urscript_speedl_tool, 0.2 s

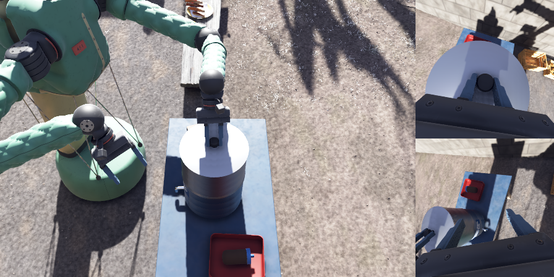R -242 1043 668, 47 83 -30, -83 30 -47, 90. L 21 1107 825, 4 79 -62, -100 0 -6, 33. Base. Camera 2144, 0 80 61, 100 0 0

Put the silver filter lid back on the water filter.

speedl(in_tool([0.000, 0.000, 0.000, 0.00, 0.00, 0.00]), a=5) # right
rq_move(46) # right
speedl(in_tool([-0.010, 0.001, 0.013, 0.00, 0.00, 0.00]), a=5) # left
rq_move(205) # left
set_base([0.000, 0.000, 0.00])
